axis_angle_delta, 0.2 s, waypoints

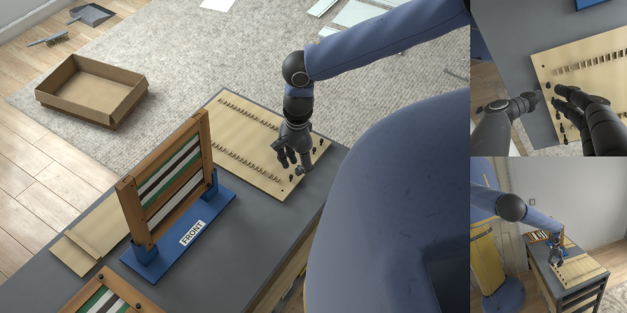R 697 105 82, 2 -3 -100, 86 50 0, 18, tips 0 -21 177, 15 19 178, -15 19 178. Base. Camera -196 296 1189, 65 -1 -76, -5 -100 -2

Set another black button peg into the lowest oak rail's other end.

position: 0.0 0.0 -1.2; rotation: 0.17 -0.99 -0.01 0.2; gripper: 1.8; thumb: 0.0 0.0 0.0; index: 0.0 0.0 0.0; middle: 0.0 0.0 0.0
base: 0.0 0.0 0.0
